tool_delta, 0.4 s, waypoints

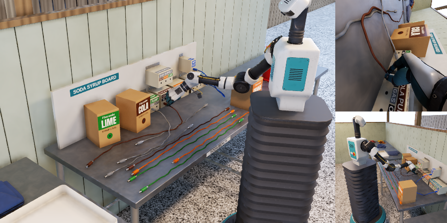R 15 988 2115, -50 77 40, -63 -1 -77, 0, tips 20 37 125, 19 54 126, 6 45 63, -10 43 56, -22 42 51. Base. Camera 1053, 0 44 90, 100 -1 0

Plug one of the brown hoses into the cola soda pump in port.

R488498504502497500501t495508498i499491497m500499503r500499503l501499503 B500500500
